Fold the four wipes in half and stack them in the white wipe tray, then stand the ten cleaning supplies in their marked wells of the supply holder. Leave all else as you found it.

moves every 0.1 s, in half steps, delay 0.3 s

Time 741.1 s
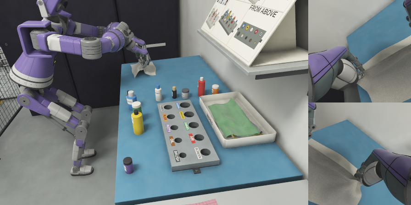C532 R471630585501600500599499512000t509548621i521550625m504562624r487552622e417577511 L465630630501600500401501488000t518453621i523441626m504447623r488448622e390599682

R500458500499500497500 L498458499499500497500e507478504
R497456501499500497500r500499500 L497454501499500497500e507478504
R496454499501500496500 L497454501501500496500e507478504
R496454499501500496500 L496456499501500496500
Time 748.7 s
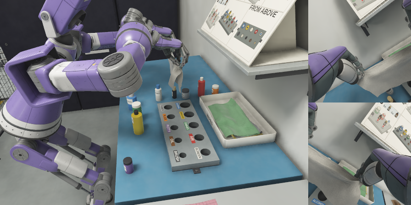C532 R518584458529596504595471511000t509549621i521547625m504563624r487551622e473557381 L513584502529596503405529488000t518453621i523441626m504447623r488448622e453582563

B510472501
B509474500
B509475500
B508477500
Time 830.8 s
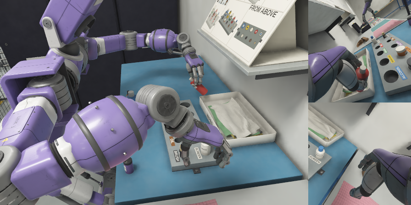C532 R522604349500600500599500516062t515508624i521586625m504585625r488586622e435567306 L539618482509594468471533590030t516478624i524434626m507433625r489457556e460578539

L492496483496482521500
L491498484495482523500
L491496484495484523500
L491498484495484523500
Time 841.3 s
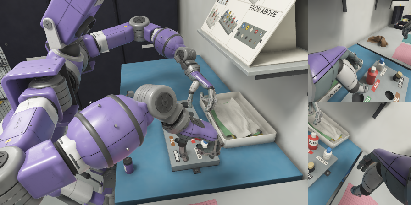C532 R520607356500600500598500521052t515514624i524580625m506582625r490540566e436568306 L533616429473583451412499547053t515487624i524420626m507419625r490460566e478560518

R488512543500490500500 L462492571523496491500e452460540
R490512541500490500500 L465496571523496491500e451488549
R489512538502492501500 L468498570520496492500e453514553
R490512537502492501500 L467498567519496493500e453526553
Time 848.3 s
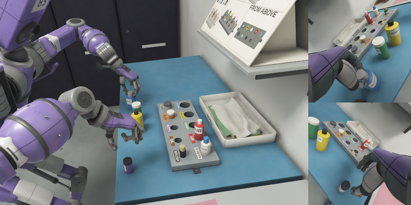C532 R468616381500600500590500544054t515512624i524581625m506582625r490541566e407570305 L462626482500600500405500532022t515476625i524438626m506440625r490460566e392561548

L500494500
L500486500r500500497
L501478498
L501474498r500499497
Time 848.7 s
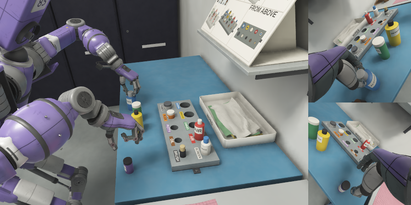C532 R468616381500600500590500544054t515512624i524581625m506582625r490541566e407570305 L462626482500600500405500532020t515474625i524438626m507440626r490460562e392561548

L503472499i499508497m499506497e499484497
L513472502t502484496i498509497m499507497r500499498e501480498
L525472502t502483495i498510497r500499498
L540474505499500497500t502482495
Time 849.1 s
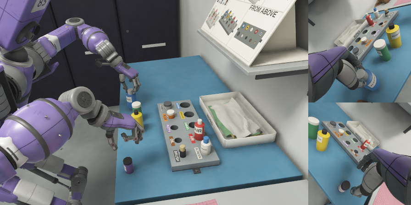C532 R468616381500600500590500544054t515512624i524581625m506582625r490541566e407570305 L462623482500600500405500532020t515474625i524437626m507440626r490460559e391560548

L553474506501500496500m500507497r500499499
L562478508r500499499
L565482507501500498500
L564484504e538484479
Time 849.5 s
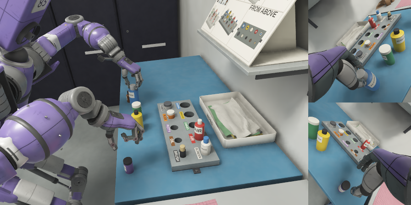C532 R468616381500600500590500544054t515512624i524581625m506582625r490541566e407570305 L465617483500600500405500532020t515474625i524437626m506440625r490458556e393556546

L557490504499500497500e536488478
L557492504501498498500e532488480
L557494504e537494477
L559492501500496500500e539494473
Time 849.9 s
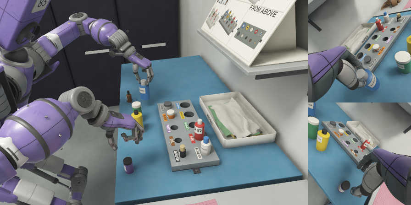C532 R468616381500600500590500544054t515512624i524581625m506582625r490541566e407570305 L480613484502600500405502532020t515474625i524437626m507440625r490457555e401553542

L559494498498496499500e537496474
L560492496499496497500e539496470
L557494497501496498500
L557496494501496498500
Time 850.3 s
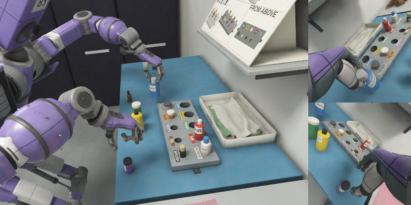C532 R468616381500600500590500544054t515512624i524581625m506582625r490541566e407570305 L491612485502600500405502531020t515474625i524437626m507440625r490457555e409551537

L555498493
L554498488t503482495i498511496
L552502484500498500500
L553502475
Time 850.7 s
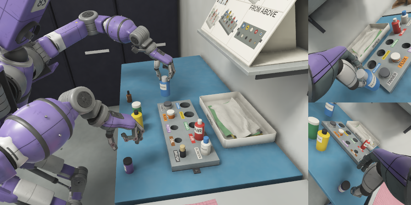C532 R468616381500600500590500544054t515512624i524581625m506582625r490541566e407570305 L504611484503600500404502528020t515474625i524437626m507440625r490457555e418551531

L551504467e540506450
L542508465e535508454
L537508469e530510458
L524512478e524508468
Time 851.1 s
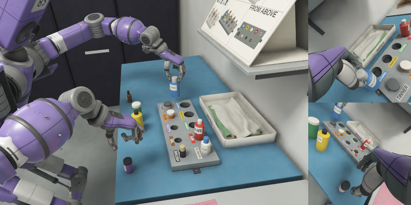C532 R468616381500600500590500544054t515512624i524581625m506582625r490541566e407570305 L517611480502600500404502527020t516474625i524437626m507440625r490457555e427554522

L514514486
L508516491
L506520494
L503516495
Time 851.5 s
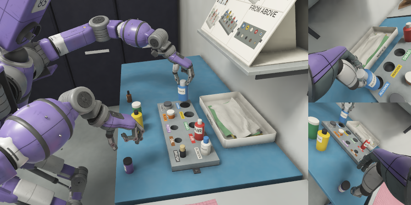C532 R468616381500600500590500544054t515512624i524581625m506582625r490541566e407570305 L524613474502600500404502527020t516474625i524437626m507440625r490457555e433556513

L501510498
L500502500
hold
Lt501482495
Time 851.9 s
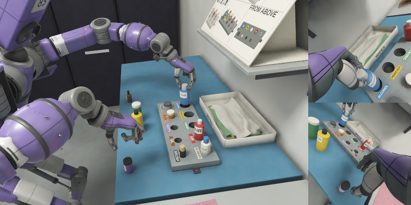C532 R468616381500600500590500544054t515512624i524581625m506582625r490541566e407570305 L526617472503600500404503527020t516474625i524437626m507440625r490457555e435558511

hold
L498500499
L498504499
L496506499
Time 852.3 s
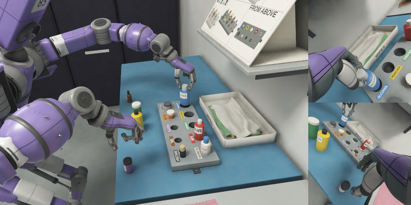C532 R468616381500600500590500544054t515512624i524581625m506582625r490541566e407570305 L526617472503600500404503527020t516474625i524437626m507440625r490457555e435558511

L496510499
L498510499
L500510500
L500510500
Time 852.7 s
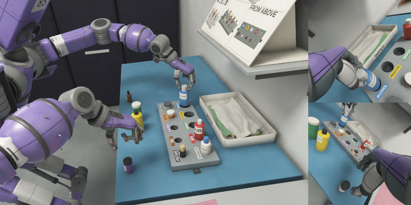C532 R468616381500600500590500544054t515512624i524581625m506582625r490541566e407570305 L525618472503600500404503527020t515474625i524437626m507440625r490457555e435558512

L500510500
L500510500
L500510500
L500510500
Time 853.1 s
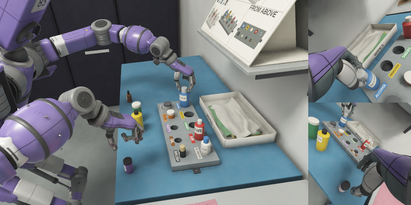C532 R468616381500600500590500544054t515512624i524581625m506582625r490541566e407570305 L525621472503600500404503527020t515474625i524437626m507440625r490457555e435559512

L500510500m499506498
L500510500
L500510500
L500510500
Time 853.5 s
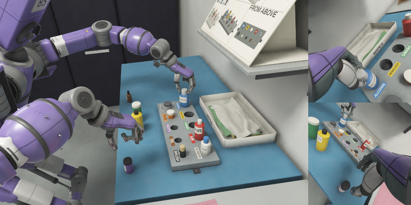C532 R468616381500600500590500544054t515512624i524581625m506582625r490541566e407570305 L525623472503600500404503527020t515474625i524437626m507440625r490457555e435560512

L500510500
L500508500
L500498500
hold
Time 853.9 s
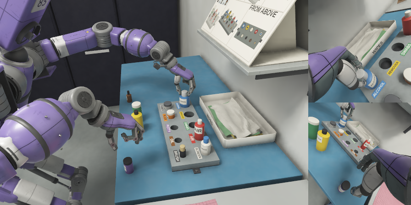C532 R468616381500600500590500544054t515512624i524581625m506582625r490541566e407570305 L526625472503600500404503527020t515474625i523437626m506440626r490457555e435562512

hold
hold
hold
hold
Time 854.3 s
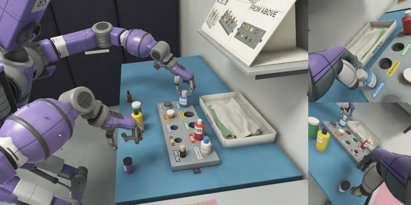C532 R468616381500600500590500544054t515512624i524581625m506582625r490541566e407570305 L526625472503600500404503527020t515474625i523437626m506440626r490457555e435562511

L500500500t501489498i499508498m500504499
Lt500497500i500502500m500501500
Lt500501500i500499500m500499500
Lt500501500i500499500m500498500
Lt500502499i500498499m500498499
Lt500502500i500498500m500497500
Lt500506500i499493500m500491500r500501503
Lt500508500i500490500m500487500r500502506
Lt500505500r500502508
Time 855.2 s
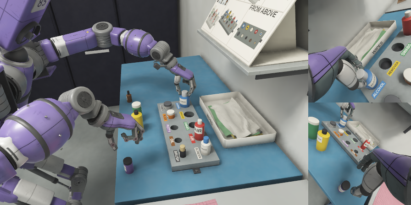C532 R468616381500600500590500544054t515512624i524581625m506582625r490541566e407570305 L526625472503600500404503527025t515476625i524435626m506438626r490457555e435562511

Lr500502506
Lt500499500r500501505
hold
hold
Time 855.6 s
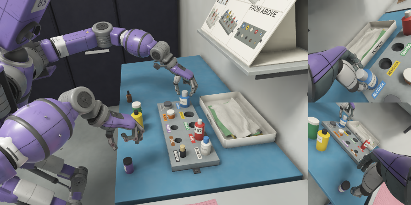C532 R468616381500600500590500544054t515512624i524581625m506582625r490541566e407570305 L526625472503600500404503527042t515483625i524425626m506425626r490459562e435562511

hold
L500496500t500503500i500497500m501497500
L500488500
R500502500 L500478500
L500472500
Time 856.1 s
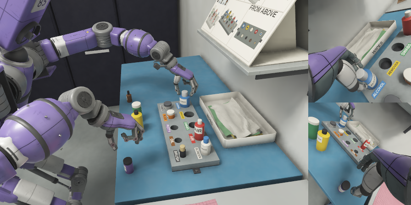C532 R468616381500600500590500544054t515512624i524581625m506582625r490541566e407570305 L526625472503600500404503527042t515482625i524425626m506424626r490460566e435562511

R500504500 L497470501
R500506500 L493472503
R498508499 L473478511499502497500
R497510501501500498500 L451484520
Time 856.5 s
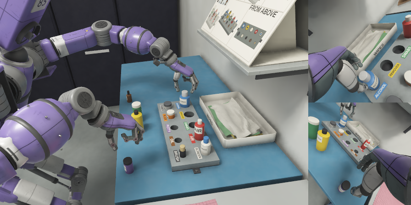C532 R468616381500600500590500544054t515512624i524581625m506582625r490541566e407570305 L526621472503600500404503527048t515484625i524422626m507422626r490460566e435560512

R497512501 L432490527498500499500e453474560
R499514502 L425494530498500499500e447478561
R500514500501500498500 L426498528498500499500e444484559
R500514500 L431500528498500499500
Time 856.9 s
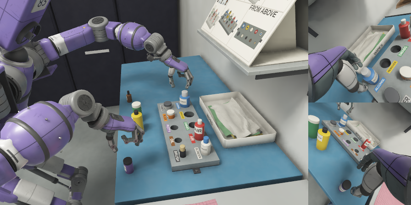C532 R468618381501600500590499544054t515512624i524581625m506582625r490541566e407570305 L518616475505600500404505527048t515485625i524422626m507421626r490460566e430557518

R497516501499500497500 L435504526
R497518501 L435506526500500500500
R497518501501500498500 L435506526
R498518499 L435508526498500499500
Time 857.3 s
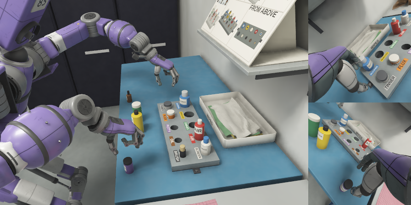C532 R467621381502600501590498544054t515512624i524581625m506582625r490541566e406571305 L503616481506600499404506527048t515485625i524422626m507421626r490460566e419553530

R498520499501500498500 L435510526
R498520499501500498500 L435510526498500499500e439510534
R497520501501500498500 L436510525
R498520499501500498500 L435510526
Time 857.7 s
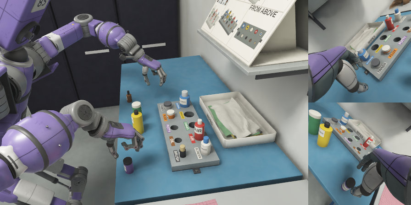C532 R467625381503600501590497544054t515512624i524581625m506582625r490541566e405572305 L489617487508600498404508527048t515485625i524422626m507421626r490460566e407555540

R500520500 L435512526500500500500
R500520500 L437514526499502497500
R500522500 L440518522
R500522500 L442520522
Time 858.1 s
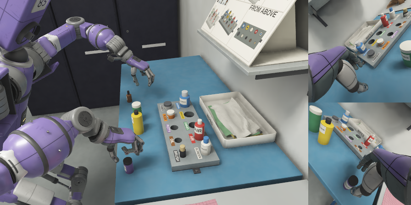C532 R467629381504600502590495544054t515512624i524581625m506582625r490541566e405573305 L477619491508600498404509527048t515485625i524422626m507421626r490460566e393559547

R500520500 L451520520500500500500
R500516500 L457520517
R500512500 L467518514
R500512500 L473514511
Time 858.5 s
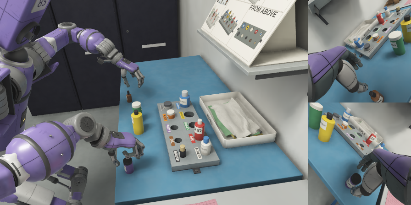C532 R467634381504600502590495544054t515512624i524581625m506582625r490541566e405574305 L463623497510599498404510528048t515485625i524422626m507421626r490460566e378565551

R500508500 L481510507498500499500
R500504500 L491506503
L496504502
hold
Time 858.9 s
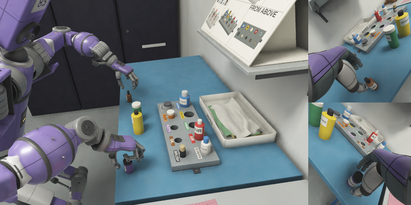C532 R467636381504600502590495544054t515512624i524581625m506582625r490541566e405575305 L456626500510599497404511528048t515485625i524422626m507421626r490460566e369569552

L500500500
hold
Rt500502500i500497500m500497500
R503500502499500497500t500505500i500495500m500495500
R505502503i500495500
Rt500504500i500495500m500495500
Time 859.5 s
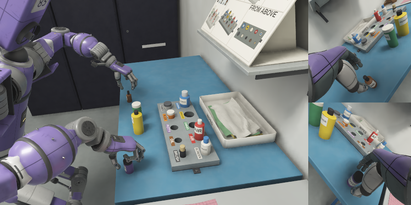C532 R467637381504600502590495544054t515512624i524581625m506582625r490541566e405575305 L455627500511599497405511528048t515485625i524422626m507421626r490460566e366570552

Rt500504500i500495500m500495500
Ri500495500m500495500
Rt500504500i500495500m500495500
Rt500504500i500495500m500495500
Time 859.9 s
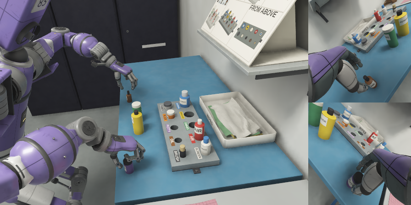C532 R467637382505600502589494544044t515517624i524576625m506577625r490541566e406575305 L455627500511599497405511527048t515485625i524422626m507421626r490460566e366570552

Rt500504500i500495500m500495500
Rt500504500i500495500m500495500
Rt500504500i500495500m500495500
Rt500504500i500494500m500495500
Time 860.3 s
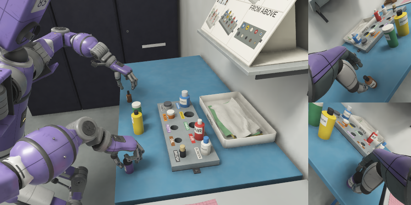C532 R467637382505600502589494544034t515521624i524569625m506570625r490541566e406575305 L455627500511599497405511527048t515485625i524422626m507421626r490460566e366570552

Rt500499500i500499500m500495500
Rt500501500i500498500m501500500
Rt500507499i499496499m500499499r500500499
Rt501513497i499494498m500497498r500500497
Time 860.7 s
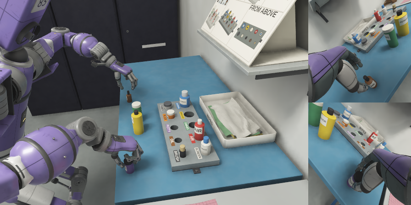C532 R467637382505600502589494544026t515524624i524565626m506565625r490541566e406575305 L455627500511599497405511527048t515485625i524422626m507421626r490460566e366570552

hold
Ri499493498m500495498r500500497
Rt501511498r500500497
hold
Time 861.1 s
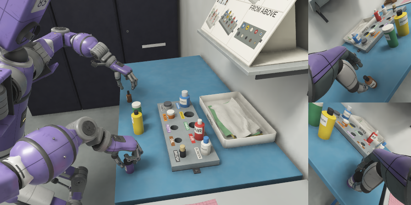C532 R467637382505600502589494544025t515524625i524564626m506564625r490541566e406575305 L455627500511599497405511527048t515485625i524422626m507421626r490460566e366570552

R500496500r500500497
R500492500t501512497r500500497
R500484500
R500476500t501513497i499492498m500495498r500501497
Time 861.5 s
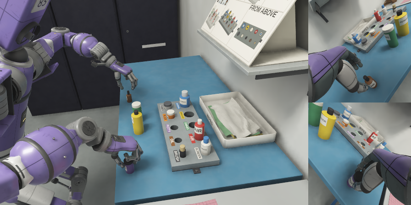C532 R467637382505600502589494544024t515525624i524564626m506563625r490541561e406575305 L455627500511599497405511527048t515485625i524422626m507421626r490460566e366570552

R502472501
R506474506t502513497m500494498
R518472517r500501499
R529470529
